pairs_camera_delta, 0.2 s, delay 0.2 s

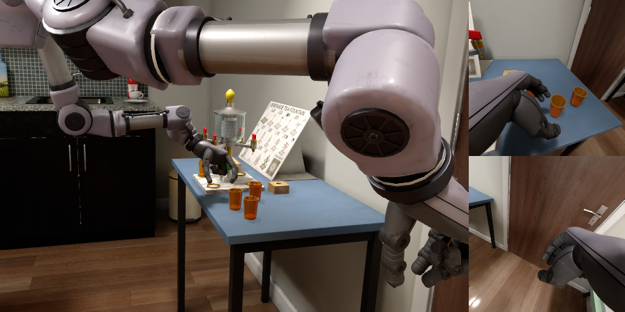R 181 117 442, -8 88 46, 94 -8 32, 19, tips 14 30 125, 22 64 125, 5 63 125, -11 40 66, -27 38 60. L -40 69 1328, 18 88 -44, -95 4 -31, 58, tips 15 -11 125, 24 -83 126, 5 -83 125, -11 -40 66, -27 -38 60. Base. Camera 440, 3 -98 -21

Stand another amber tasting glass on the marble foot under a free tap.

R: position x=-1 y=+0 z=+0 rotation rx=+0.1 ry=+0.0 rz=+0.1 | L: position x=+19 y=+1 z=+1 rotation rx=+0.3 ry=+1.0 rz=+0.2 grip=+1 thumb thumb_x=+0 thumb_y=+0 thumb_z=+0 index index_x=+0 index_y=+0 index_z=+0 ring ring_x=+0 ring_y=+0 ring_z=+0 little little_x=+0 little_y=+0 little_z=+0 | base forward=+0 left=+0 turn_left=+0.0
